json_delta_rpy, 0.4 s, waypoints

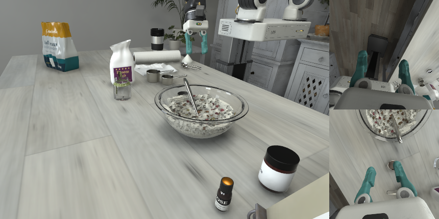R 241 -593 182, 38 -9 -92, -19 -98 2, 40. L 462 -38 324, 0 0 -100, 0 -100 0, 72. Camera 819 -1018 319, -78 42 -46, 46 89 3

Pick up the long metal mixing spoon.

{"right": {"position": {"x": 49.1, "y": -54.5, "z": -18.2}, "rotation": {"roll": -2.2, "pitch": -15.0, "yaw": -6.3}, "grip": 0.48}, "left": {"position": {"x": 0.0, "y": 0.4, "z": 0.0}}}
